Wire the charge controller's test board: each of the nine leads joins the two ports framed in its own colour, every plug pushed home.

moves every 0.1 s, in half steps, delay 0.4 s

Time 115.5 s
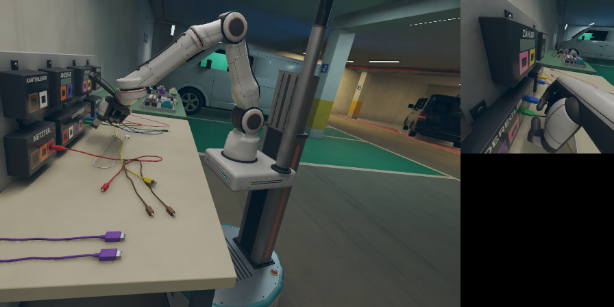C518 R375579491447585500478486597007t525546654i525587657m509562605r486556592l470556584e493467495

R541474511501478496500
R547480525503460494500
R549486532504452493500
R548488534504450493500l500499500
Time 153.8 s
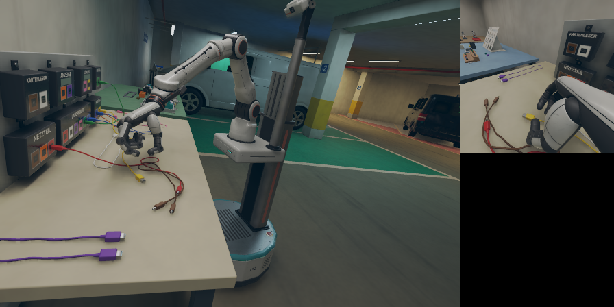C518 R444579426536585461430497429013t525542654i525591656m509561606r486557594l470555585e497478548

hold
hold
hold
hold
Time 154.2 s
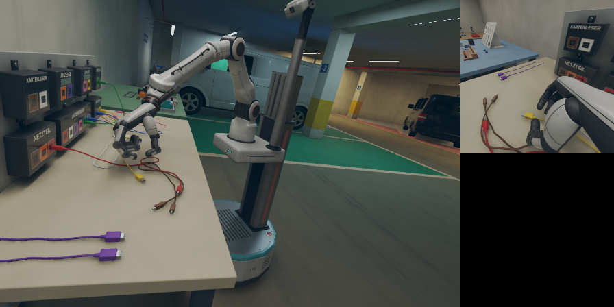C518 R444580426538585463430500428013t525542654i525591656m509561606r486557594l470555585e496478547

R505524480500502500500
R509548462
R510554466
R506536481
R504526493
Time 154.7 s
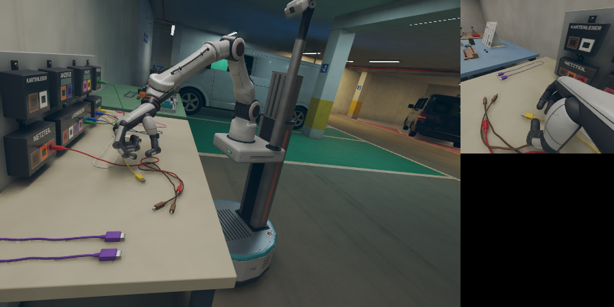C518 R444581426538585463430500428013t525542654i525591656m509561606r486557594l470555585e496480546

R503522500
R501518501
R500514503
R500508503
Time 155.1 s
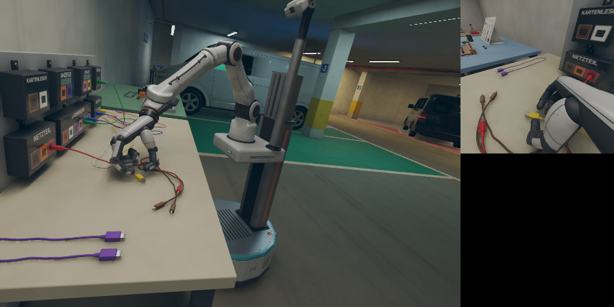C518 R445591419538585463430501429013t525542654i525591656m509561606r486557594l470555585e494485541

hold
Rt499500501i499501501
Rt499505501i500496501
hold
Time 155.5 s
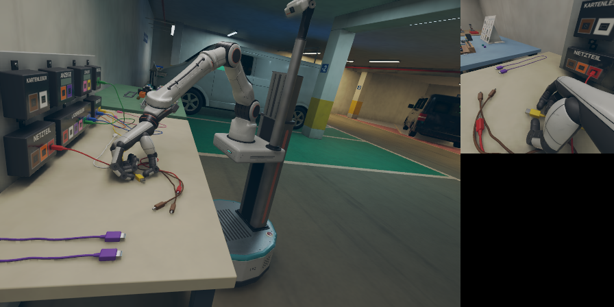C518 R445595419538585463430500429013t525542654i525591656m509561606r486557594l470555585e493486539

R503508503
Rt498503500i500495500
hold
Ri500496500
Rt498502500i500496500
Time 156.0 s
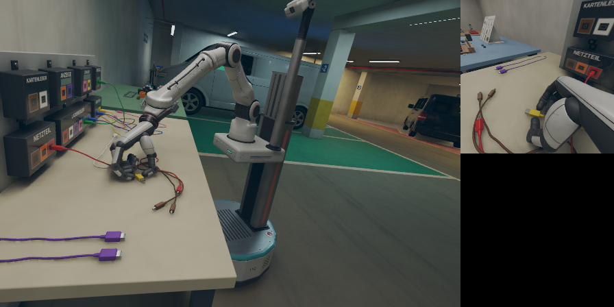C518 R445595419538585463430500429007t526546655i525587656m509561606r486557594l470555585e493486539

Rt498503501i500496501
Rt499499500i500500501
Rt499507497i501494497m500501498r500500498l500500498
Rt501514494i503487493m500500495r500500496l501500496
Rt501520491i503482490r500500496l501501496
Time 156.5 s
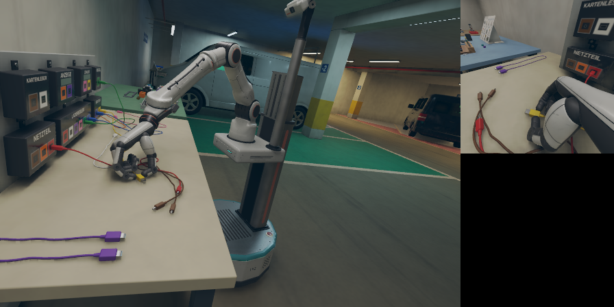C518 R445595419538585463430500429003t526548654i526583656m509561606r486557594l470555585e493486539

Rt501518492m500500495r500500496l501501496
Rm500500495r500500496l501501496
Rr500500496
Rm500500496r500501496l501501497
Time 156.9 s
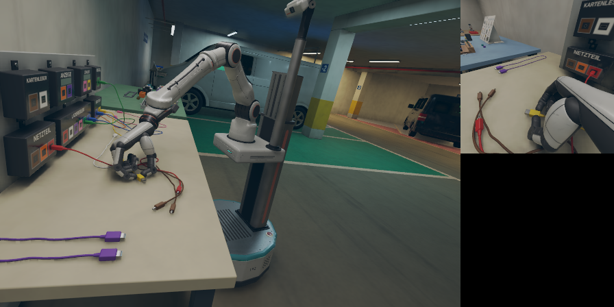C518 R445595419538585463430500429001t526549653i526581656m509562602r486557591l470555582e493486539

Rm500500496r500501496l500501497
R502500504
R500488503m500500496r499501496l500501497
R500474503
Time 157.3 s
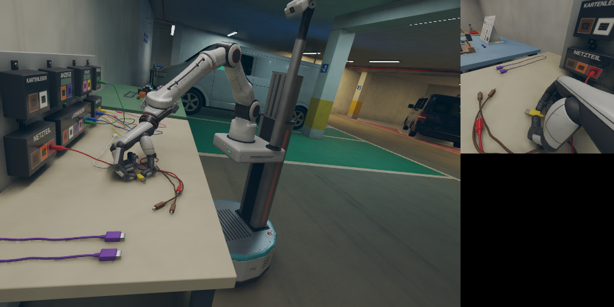C518 R445595419538585463430500429001t526549653i526581656m509562597r486557586l470557578e493486539

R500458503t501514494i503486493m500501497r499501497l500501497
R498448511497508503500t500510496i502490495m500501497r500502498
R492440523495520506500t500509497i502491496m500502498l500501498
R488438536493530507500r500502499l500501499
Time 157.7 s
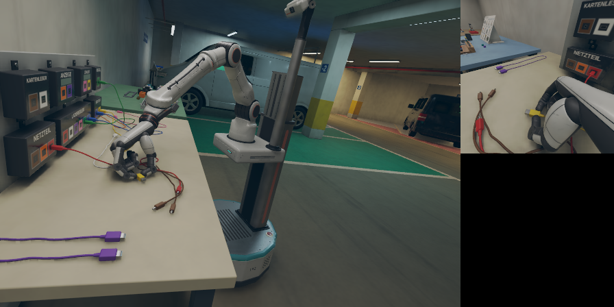C518 R445593419538585463430500429001t525550654i526582656m509562591r486558581l470558574e493486540

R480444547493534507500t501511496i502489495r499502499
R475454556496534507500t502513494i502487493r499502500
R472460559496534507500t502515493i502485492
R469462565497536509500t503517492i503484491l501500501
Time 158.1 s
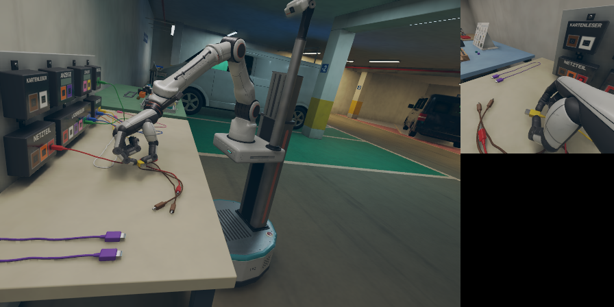C518 R443582421531585457423496437001t524550654i526582656m509563589r486560579l469559572e497480544

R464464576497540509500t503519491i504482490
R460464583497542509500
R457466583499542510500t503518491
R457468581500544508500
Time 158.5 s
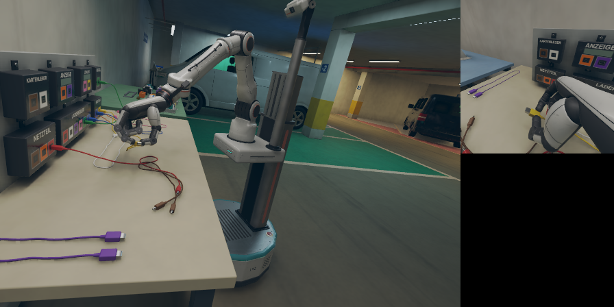C518 R436570434511584447408489463001t524550654i526581656m509564589r485561579l469560572e508469557

R456468579499544507500
R454468578500544506500
R453470579502546504500
R451470578502546504500t505518491
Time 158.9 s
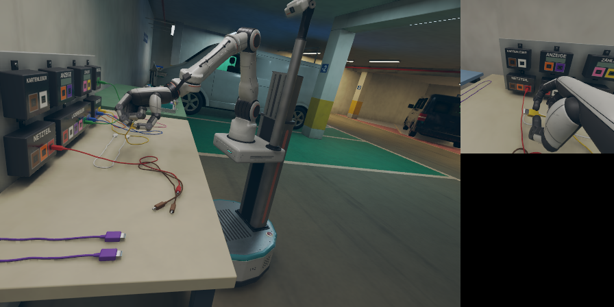C518 R426563449491583445402483490000t524550654i535580656m509564589r485562579l469560572e513465564

R450470577500548503500
R448472572500548500500
R447474571500548497500t505518491i494482489
R447474568498548496500
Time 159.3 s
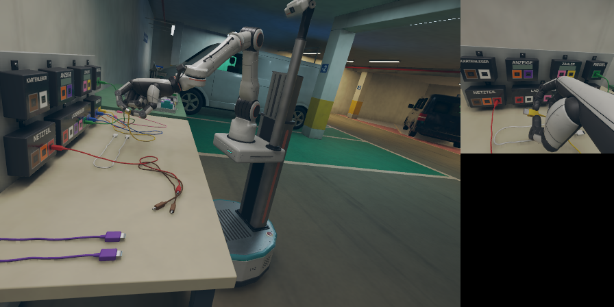C518 R415556467470582451405479524000t524551654i535580656m509564589r485562579l469560572e517462569

R448478564497548497500
R448480561496548496500t506519490
R447482557496548493500
R445484553493548493500
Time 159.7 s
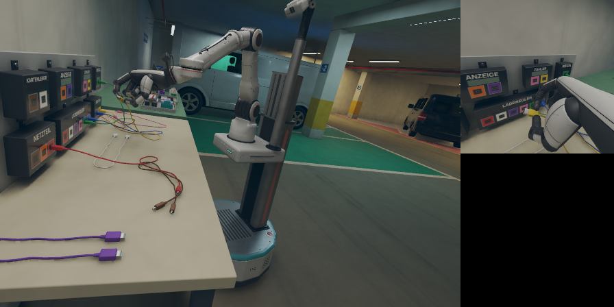C518 R403550483455581463419481555000t524550654i535580656m509564589r485562579l469560572e516463569

R445488547491548492500
R443490540488544492500
R443496531486542492500t507519490i495481488
R451500523487536493500
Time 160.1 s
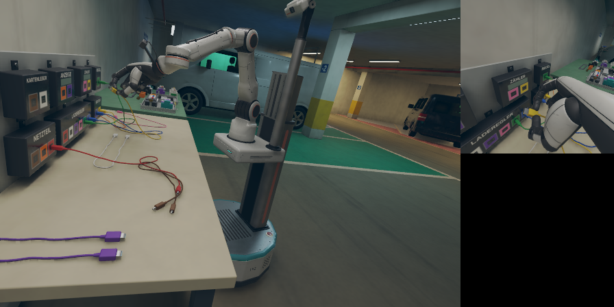C518 R390546498448583479446488583000t525550654i535580657m509564589r485562579l469560572e508467562

R464502510491524495500
R477500504494514497500i502484491
R489500503497506500500
R497500503499502501500
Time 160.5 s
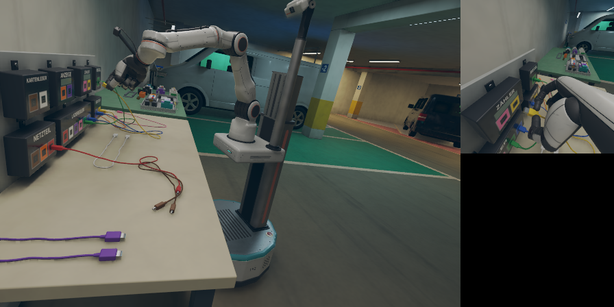C518 R379545504448584486472498596001t526550654i529581657m509564589r485562579l469560572e499472556

Rt502518491i503486492
Rt502513494i502490495m500501499r500500499l500500499
Rt499508496i501493497r500501498
Rr500500499
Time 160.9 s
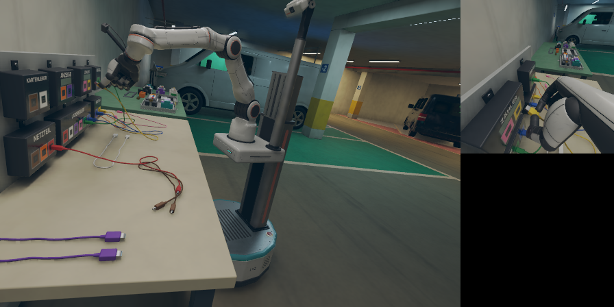C518 R375545505449585488481502598001t529550654i526581656m509564589r485562579l469560572e492478552

Rl501500500
Rm500499501
hold
hold
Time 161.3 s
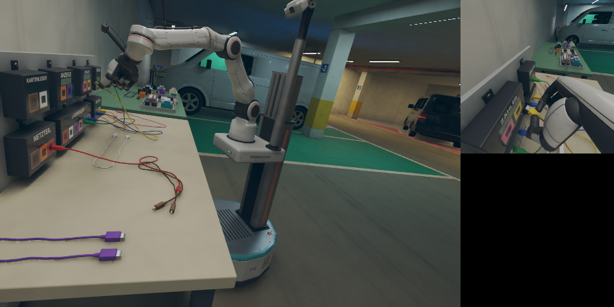C518 R375545505448585488481502598002t528550654i526581657m509565588r486562578l468560571e492478552

R525498496501498499500
R548504487
R553524464501496499500t500510496i502492496l501499501
R543548442503494497500t500512495i502490495
R532564428504496498500t500511495i502491495
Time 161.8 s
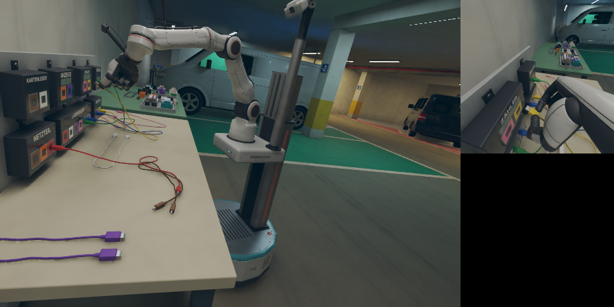C518 R377546504449585488481502598002t528550654i526581657m509564589r486561579l469560571e493477553

R523566426503496500500t500508496i501492496
R518568426t500510495i501491495
R513564430t500512494i502489494
R512568432t501514493i503487493
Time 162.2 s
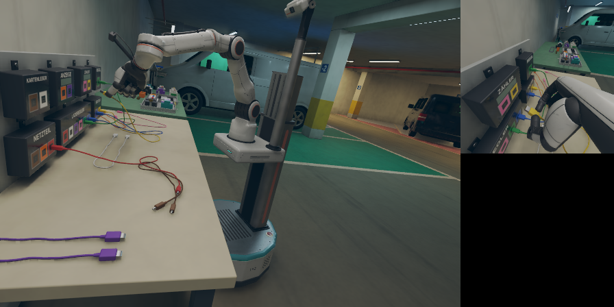C518 R386555493450586488478500597001t527550654i526581657m509564589r486561579l469559572e495480547

R509570432499496501500t501516492i503485492
R508574433497496503500t501518492i503483491
R508572442t501519491i503483490
R504562460496500502500
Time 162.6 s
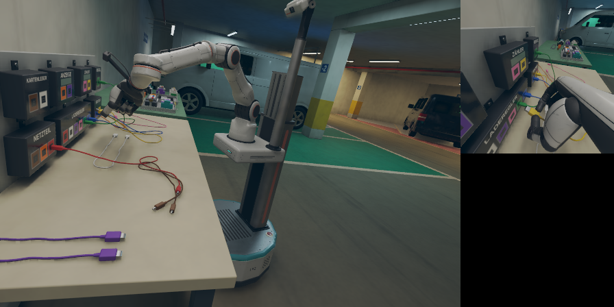C518 R389568478450586489477499597001t527550654i526581657m509564589r486561579l469559572e492488537

R502550477
R500536492
R500526500
R500518503
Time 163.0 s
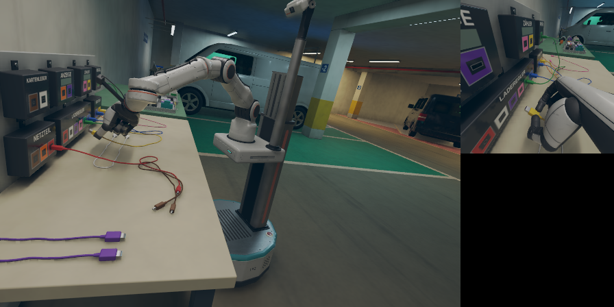C518 R391586463449585488476499597001t527550654i528581657m509564589r486561579l469559572e489506524

R500516503500500500500t501514494i500485492
R502514504t501509496i499489494m500501499r500501499l500501499
R502512504t500510495
Rt500513494i502487493
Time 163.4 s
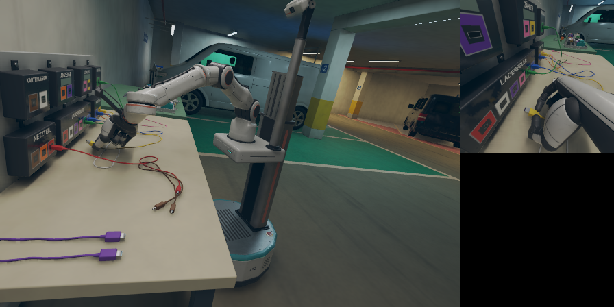C518 R391592462449585487476500597001t526551654i528581657m509564589r486561579l469559572e489510523

R503510503t500515494i503485493m500500501l501500501
Rt500517493i503484492r500500501
Rt501519492i504482490
Rt501520491i504481489
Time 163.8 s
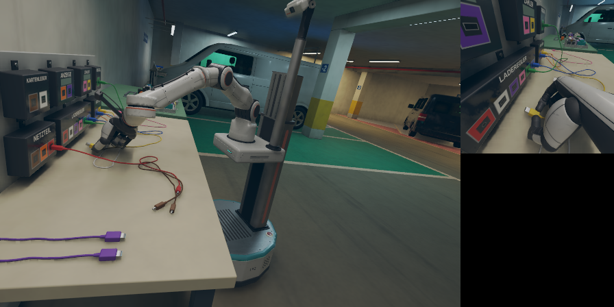C518 R391594462448585487476500597002t526550654i526581656m509565588r486562578l468560571e488511522

Rt501519491
Ri499481490
hold
hold
R500502503500504500500
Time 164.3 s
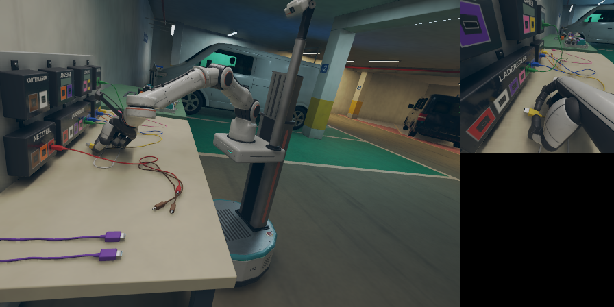C518 R391595462449585487476500597001t525551654i531581656m509565589r486562579l469560572e488511522

R501496501500506500500i504481489
Rt502515493i503485492m500499503r500499502l501499502
R501496501499502501500t501506497i501495496m500499508r500495505l501499504
R500496503t500497500i500504499m500498513r500496511l501498507
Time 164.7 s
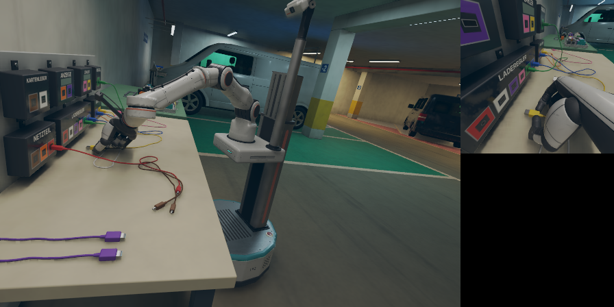C518 R391595462449585488476500597002t524550654i526581657m509565589r486562579l469560572e488512522

Rt500496501i499506500m500499507r500498506l501497510
Rt500495501i499506500m500500503r500500504
Rm500500503r500500503l501498504
Rt500499500i500501500m500500503r500499504l500499502
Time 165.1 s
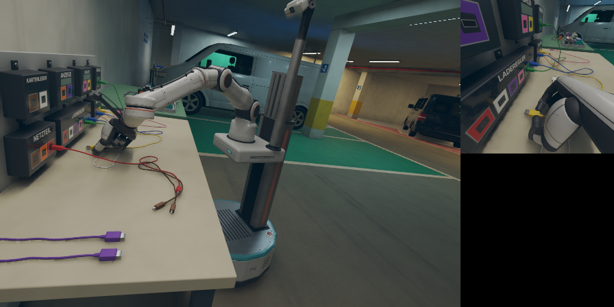C518 R391595462448585489479500598001t524550654i526582657m509563594r486559583l469559575e488513522

Ri500499500m500500503r500500503
R499496501m500500503r500500503
hold
hold
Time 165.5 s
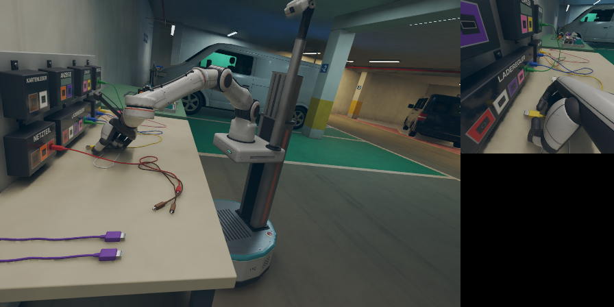C518 R391595462448585489479500598009t524545655i525589656m509562601r486557590l470556584e488513522

R500498503m500500501
hold
hold
R500502503
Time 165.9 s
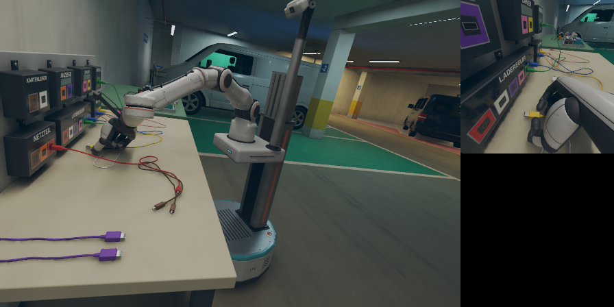C518 R391594462448585489479500598008t524545655i525588657m509562604r486557594l469555584e488513521

R502506504t500503500i500497500
Rt500505500i500495500
hold
Ri501495500
Rt500501499i501497499
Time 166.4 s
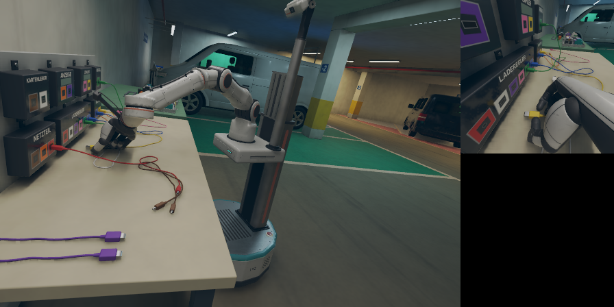C518 R391595462448585489479500598008t524546655i525588656m509562605r486557594l469555584e488513521

Rt501509495i502490495m500500497r500501496l501501497
Rt501517492i503483491m500499495r500500496l501501496
R501502501t501519491i503482490r500500496
Rm500500495r500500496l501501496
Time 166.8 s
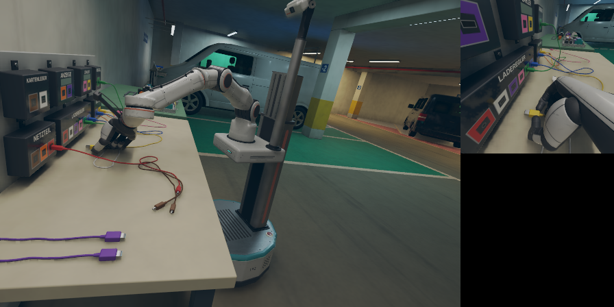C518 R391595462448585489479500598002t525549655i526583657m509562605r486557594l469555584e488513522

Rm500500495r500500496
Rt502518491r500500496l501501497
Rm500500496r499501496l500501497
Rm500500496r499501496l500501497
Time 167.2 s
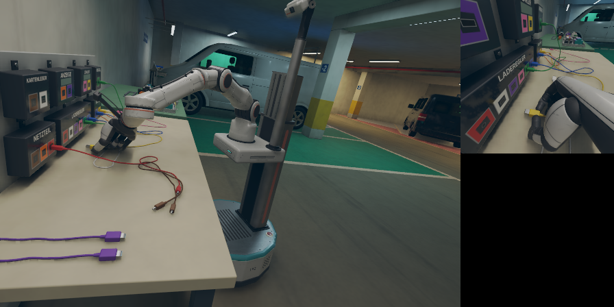C518 R391595462448585489479500598000t525550654i526582656m509561600r486557589l470556580e488513521

hold
Rm500501496r500501496l500501497
hold
hold
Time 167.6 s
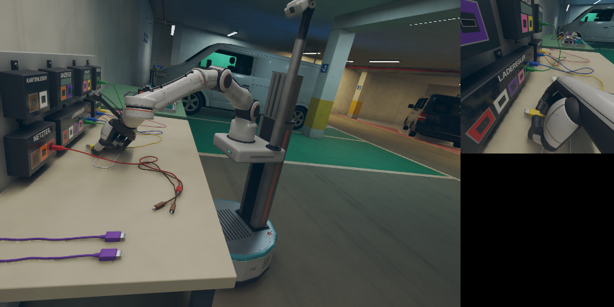C518 R391595462448585489479500598000t526550654i526582656m509561594r486558584l470558576e488513521

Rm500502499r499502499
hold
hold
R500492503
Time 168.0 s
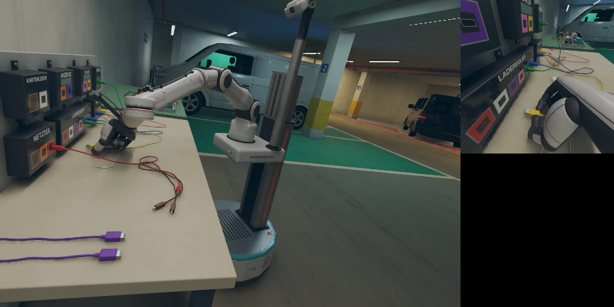C518 R391595462448585489479500598001t526550654i526582656m509563590r486559580l469559573e488513521

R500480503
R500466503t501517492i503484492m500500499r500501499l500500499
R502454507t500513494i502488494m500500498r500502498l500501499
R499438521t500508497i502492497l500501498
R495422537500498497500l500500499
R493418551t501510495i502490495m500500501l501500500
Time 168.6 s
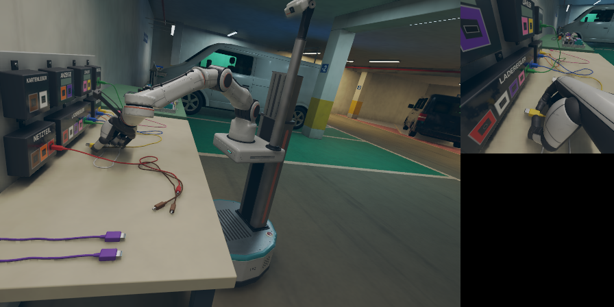C518 R391591462448585489479500598001t526550654i526582656m509564589r485560580l469559573e488512522

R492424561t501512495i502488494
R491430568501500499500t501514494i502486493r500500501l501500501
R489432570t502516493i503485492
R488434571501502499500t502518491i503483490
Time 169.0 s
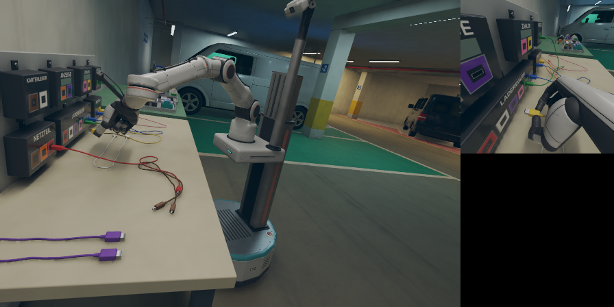C518 R390578467449585488478501598001t525550654i526582656m509564588r486562578l468560571e489503526

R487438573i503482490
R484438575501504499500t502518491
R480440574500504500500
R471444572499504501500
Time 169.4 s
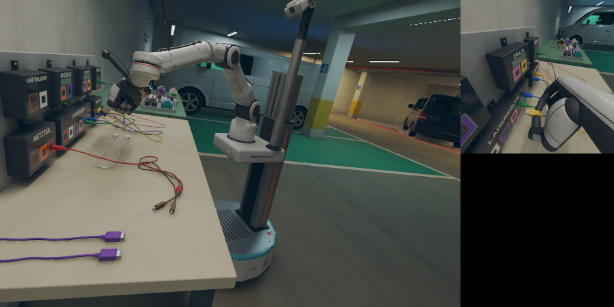C518 R388563481450586488477501597001t525551654i527582657m509564589r486562579l469560572e492488537

R465452563499504501500
R463470542499504501500
R467488521499504501500t503516492i503483491
R478498506t503517491i503483490
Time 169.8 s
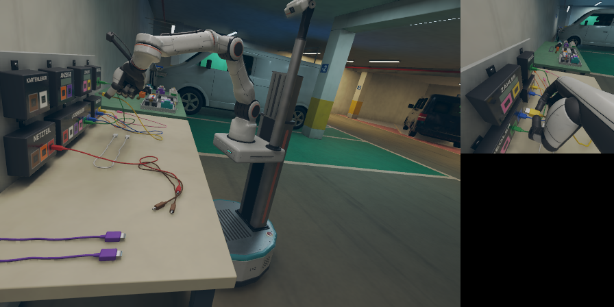C518 R383549499450586488479502598001t524551654i526582657m509564589r486562579l469560572e495477550

R492498503t503513494i502486493r500500499
Rt502509496i501491495m500500499r500501498l500500499
Rt502508497i501492496r500500499
R500500503l501500500
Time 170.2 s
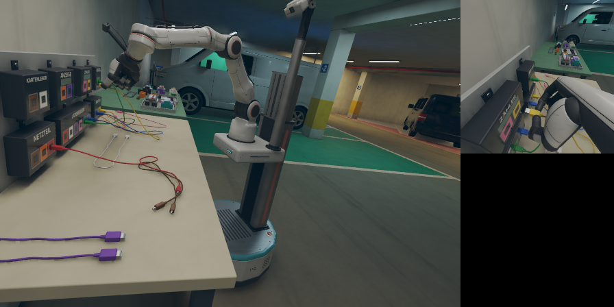C518 R375545505449585488481503598001t525551654i527582657m509564589r486562579l469560572e492478552

R500500503499500501500m500500501
hold
hold
hold
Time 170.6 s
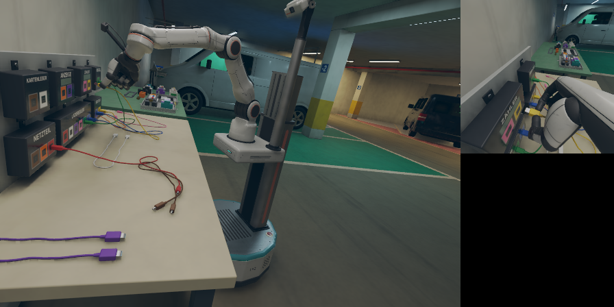C518 R375545505449585488481502598001t525550654i526582657m509564588r486562578l468560571e492478552

hold
R496500499503500497500
R491504497504500496500
R489506498504502496500
R489506498504502496500
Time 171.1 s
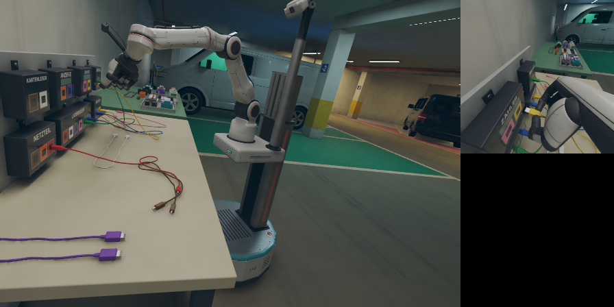C518 R375545505448585488481503598001t525550655i526582656m509564589r486562579l469560572e492478552

R489502498
R490500499
R492496500
R493498502
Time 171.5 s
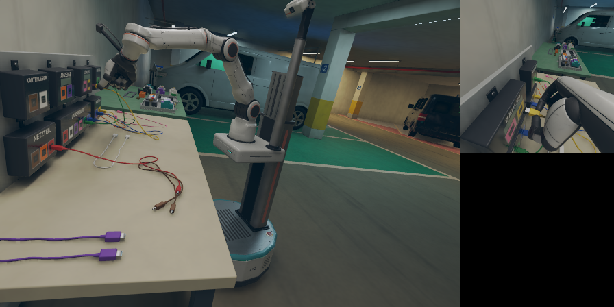C518 R373546504452587491482500598001t525550655i526582656m509564589r486562579l469560572e488482549

R490498502
R492498500
R494498500
Rt502510495i502490495r499500500
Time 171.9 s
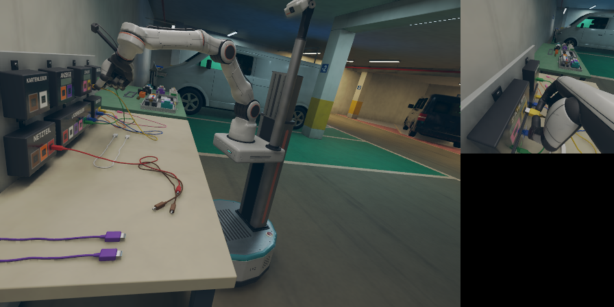C518 R371547503452587491482500598001t525550655i526582656m509564589r486562579l469560572e487484548

Rt502512495i502488494
Rt503514494i503486493
Rt503516493i503485492
Rt503518492i503483491
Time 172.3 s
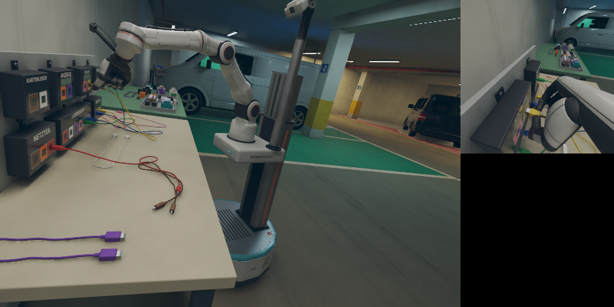C518 R370547503452587491482500598001t525550654i526582656m509564589r486562579l469560572e486485548

Rt503518491i502482490
hold
hold
hold
R499494504500494500500
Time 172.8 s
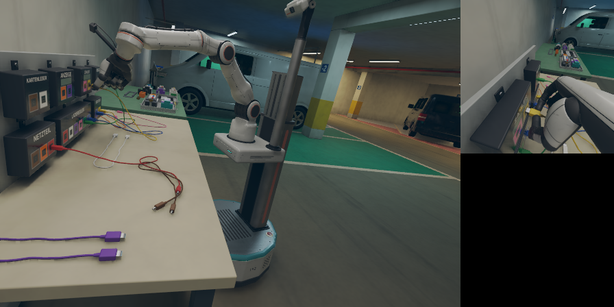C518 R370547503452587491482500598001t525551654i527582656m509564589r485561579l469560572e486485548

R497492506501492499500t505527485i505475484r500500501l501499501
R493492504t506530482i507472481
R489494500500498500500t506531481i507470480
R487494499499500501500r500500499
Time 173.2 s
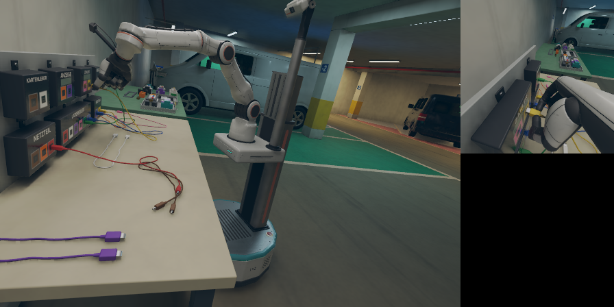C518 R370547503452587491482500598001t524551654i526582656m509564589r485561579l469560572e486485547

R487496499499502501500
R486498498500504500500
R484496496500504500500
Rt505531482l500501500
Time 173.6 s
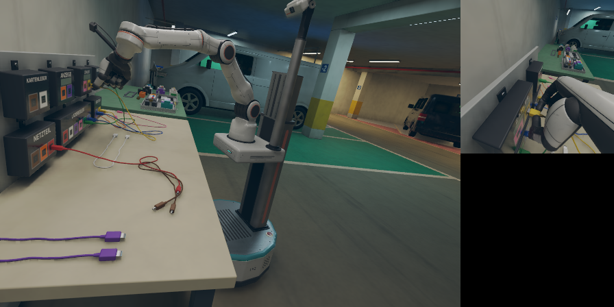C518 R369546503452587490479499598001t525551654i526582656m509564589r485561580l469559573e486485548

hold
R494498500
hold
R494498500
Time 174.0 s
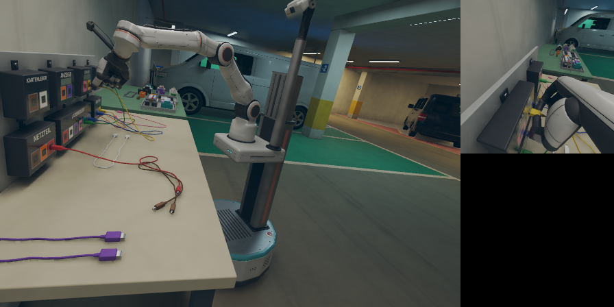C518 R367546502452587491482500598000t524551654i526582657m509564589r486561579l469559572e484487546

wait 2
R499498501
R502498504t504523488i505476486
Rt501508496i501491496
Rt500499500i500501500
hold
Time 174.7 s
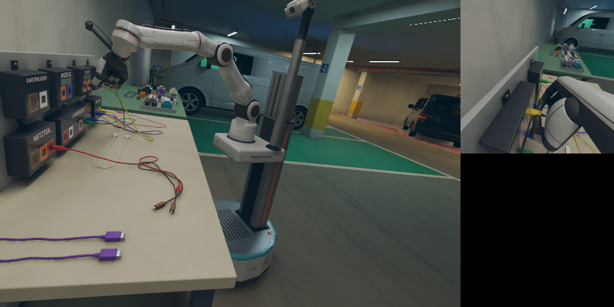C518 R367546502452587491482500598000t523552654i525582657m509564589r486561579l468560572e484487546

Rt500498500i500502500
Rt501498500i500502500
Rt500494500i499506500m500499503r500499502l500499502
R503498503t501493500i499506499m500499508l500500504
